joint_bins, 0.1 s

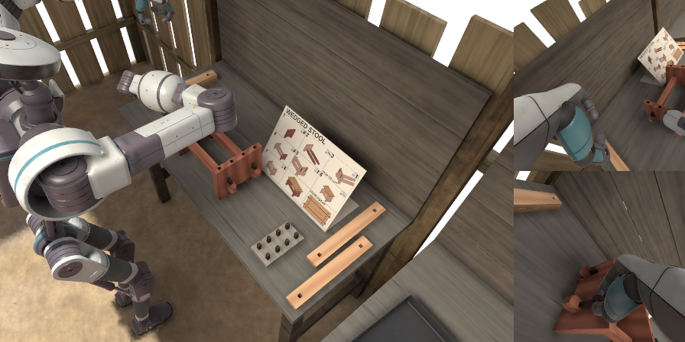R joints 98 -2 -106 107 49 -114 104, 510 171 162, 3 -41 -91, 100 -6 6, 2, tips 21 43 153, 24 74 155, 9 56 79. L joints 127 81 -95 116 94 -67 12, 602 387 470, 0 0 -100, -91 42 0, 19, tips 24 -30 133, 25 -85 135, 9 -54 92. Torso joints 530. Base. Camera 53 -949 1323, 37 48 -79, 79 -62 0

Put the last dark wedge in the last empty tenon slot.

129 128 130 129 129 126 127 31 128 124 128 127 132 127 128 129 130 128 128 128 128 128 128 128 41 128 128 128 128 128 128 128 128 128 128 128 128 128
